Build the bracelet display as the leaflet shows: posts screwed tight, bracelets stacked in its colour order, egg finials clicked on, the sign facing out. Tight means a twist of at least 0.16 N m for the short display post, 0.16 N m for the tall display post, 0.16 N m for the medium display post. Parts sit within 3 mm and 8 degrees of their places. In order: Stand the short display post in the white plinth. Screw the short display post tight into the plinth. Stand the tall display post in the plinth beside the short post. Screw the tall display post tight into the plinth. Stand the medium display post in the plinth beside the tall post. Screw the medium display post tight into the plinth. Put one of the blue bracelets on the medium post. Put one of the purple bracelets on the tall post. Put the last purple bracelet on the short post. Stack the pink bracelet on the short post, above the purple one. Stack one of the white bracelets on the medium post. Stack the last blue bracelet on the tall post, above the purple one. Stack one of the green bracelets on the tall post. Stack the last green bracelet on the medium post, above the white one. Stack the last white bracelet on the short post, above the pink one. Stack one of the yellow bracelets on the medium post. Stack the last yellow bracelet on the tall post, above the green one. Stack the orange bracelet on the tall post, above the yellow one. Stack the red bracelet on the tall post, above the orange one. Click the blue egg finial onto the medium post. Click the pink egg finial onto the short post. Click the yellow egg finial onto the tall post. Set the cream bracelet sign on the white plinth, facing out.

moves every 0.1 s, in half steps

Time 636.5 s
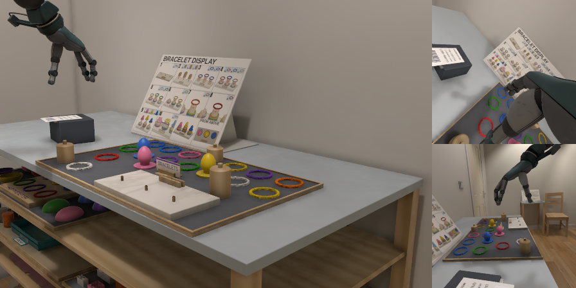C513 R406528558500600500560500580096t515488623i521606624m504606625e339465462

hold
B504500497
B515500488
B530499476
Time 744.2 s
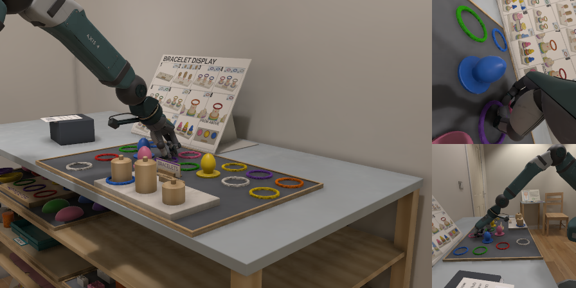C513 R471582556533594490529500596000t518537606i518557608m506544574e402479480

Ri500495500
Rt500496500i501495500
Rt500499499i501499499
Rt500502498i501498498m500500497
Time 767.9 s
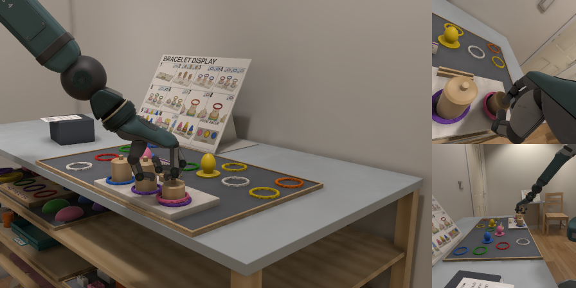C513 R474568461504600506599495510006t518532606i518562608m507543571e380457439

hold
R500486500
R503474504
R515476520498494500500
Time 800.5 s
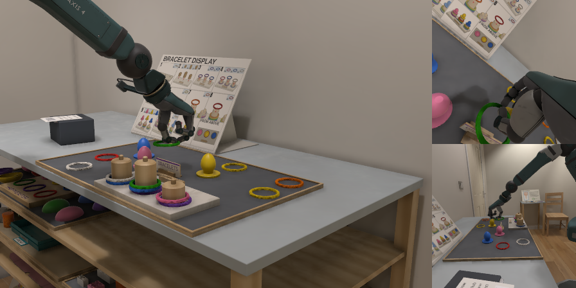C513 R476564523502600501581498559000t518537606i519554608m507545565e396466460

R441464424500506500500
R439470423500506500500
R439474423500506500500
R444482428500506500500
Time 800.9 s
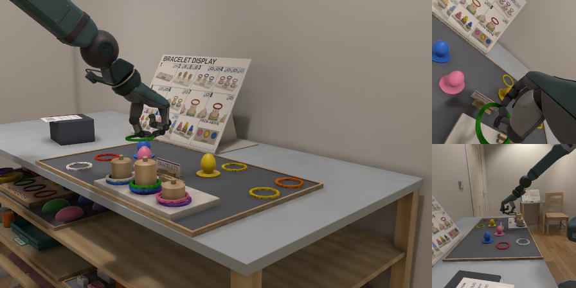C513 R463558507503600502583496555000t518537606i519554608m507545565e380458447

R451492437498506500500
R464504453498504502500
R477510469
R490510485498502500500
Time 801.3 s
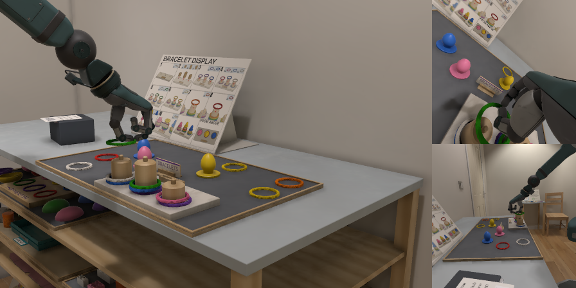C513 R456558498503600502585497553000t518537606i519554608m507545565e371456441

R499504494
hold
hold
R500512498506508501500
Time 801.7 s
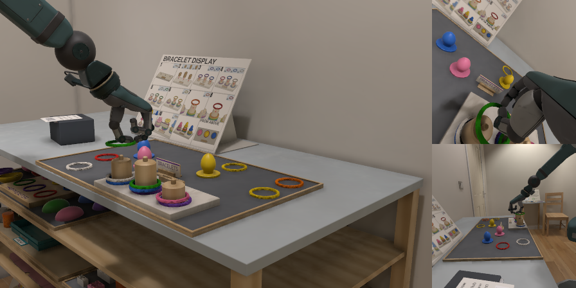C513 R456559498503600502585497552000t518537606i519554608m507545565e371456441

R500522498511514502500
R502524498508510501500
R502520500
R500514500
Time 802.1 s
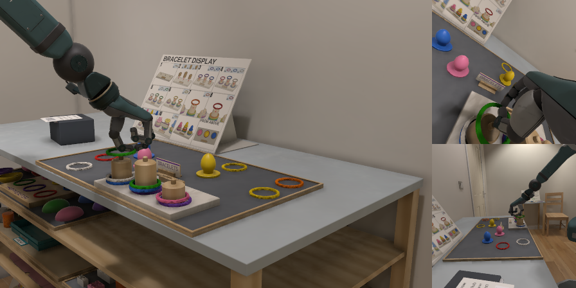C513 R456564498502600507588495547000t518537606i519554608m507545565e373457442

R500508500
Rt500501500i500499500
Rt500499500i500501500
Rt500496501i500503500
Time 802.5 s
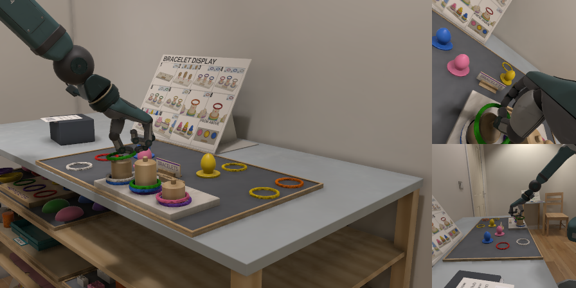C513 R456564498502600507588495547000t517536606i519554608m507545565e374457442

R500500500t500494501i499506500
Rt500496500i499507500m500499504
Rm500500506
Rm499500506
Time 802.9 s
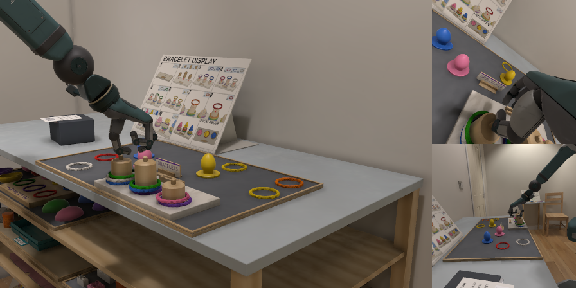C513 R456564498502600507588495547006t517532606i518562608m507544569e374457442

Rm499499505
Rm500499504
Rm500500502
Rm500500502
Rm500500501
R500498500
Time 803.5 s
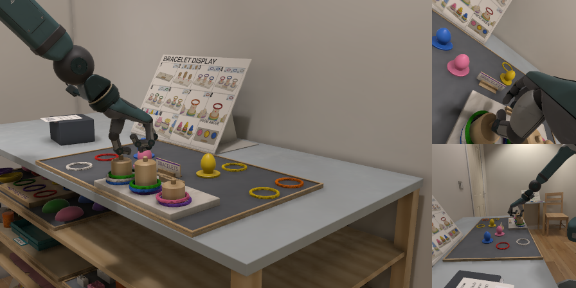C513 R456564498502600507588495547006t517532606i518562608m506543574e374457442

R500486500
R498476502
R484478517500494500500
R469490535498486500500
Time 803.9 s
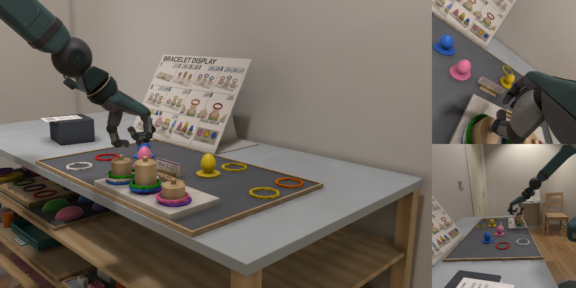C513 R454560500502600507587495549006t517532606i518562608m506543574e371456441

R454502554496478501500
R442514568496474501500
R435522575498472502500
R433526577498472502500
